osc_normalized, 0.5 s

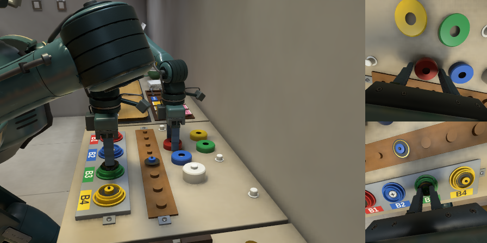R 291 -45 53, -1 0 -100, 0 -100 0, 18. L 467 89 18, -1 0 -100, 0 -100 0, 64. Base. Camera 323 -681 391, 21 91 -37, 98 -21 2

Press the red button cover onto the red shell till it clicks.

[-0.002, -0.004, -0.053, 0.004, -0.008, 0.008, 0.41, 0.001, -0.001, 0.010, 0.000, 0.000, 0.000, 0.20, 0.000, 0.000, 0.000]
